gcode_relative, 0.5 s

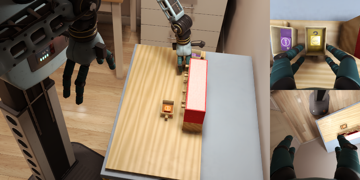R 336 -92 1312, 0 0 -100, 0 100 0, 112, tips 19 -66 131, 19 66 131, -19 66 131, -19 -66 131. L 332 546 843, 16 7 -98, 39 -92 -1, 60, tips 18 38 131, 19 -38 131, -19 -38 131, -19 38 131. Base. Camera 718 -492 1873, -36 56 -74, 85 53 -1

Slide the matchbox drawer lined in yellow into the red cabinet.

T2 G91 G1 X-0.2 Y-0.1 Z-0.5 A0.0 B0.0 C0.0 S45.8
T2 M100 (thumb) 0.0 -7.6 0.0
T2 M100 (index) 0.0 5.5 0.0
T2 M100 (middle) 0.0 5.0 0.0
T2 M100 (ring) 0.0 -5.3 0.0
